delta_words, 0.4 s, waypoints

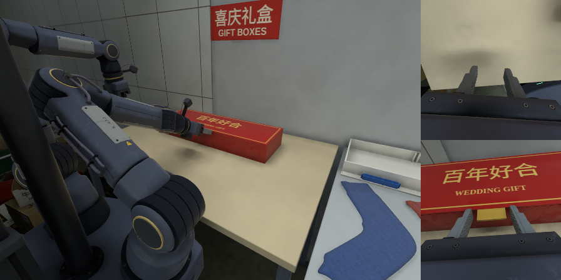R -45 351 823, 51 47 72, 82 0 -57, 66. L -352 254 812, 6 100 6, 70 0 -71, 46. Base. Camera 433, -1 44 90, 100 3 0

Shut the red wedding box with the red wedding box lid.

R left 15 up 18 near 38 tipnear 1 tipleft 1 L right 0 tipaway 0 B500500500
